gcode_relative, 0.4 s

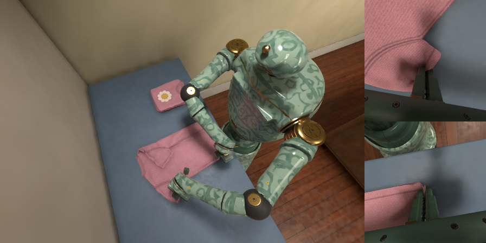R 289 124 15, -13 -1 -99, -6 100 0, 4. L 589 216 15, 11 8 -99, -55 83 1, 4. Base. Camera 584 297 971, -16 -43 -89, -92 39 -2

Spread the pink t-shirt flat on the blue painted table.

T1 G91 G1 X-0.5 Y-0.5 Z-0.8 A0.0 B0.0 C0.0 S6.4
T2 G91 G1 X0.4 Y-1.3 Z-0.1 A0.0 B0.0 C0.0 S6.0
